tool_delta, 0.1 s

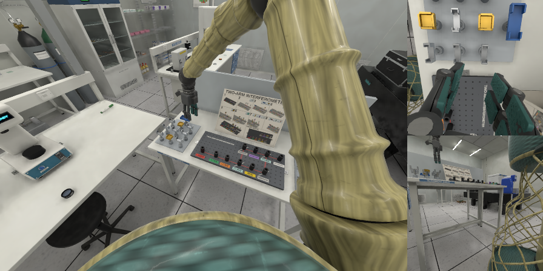R -77 496 674, 1 100 0, 64 0 77, 46. Base. Camera 1557, 0 71 71, 100 0 0

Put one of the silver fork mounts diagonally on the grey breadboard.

R524509532501501482500 B500500500
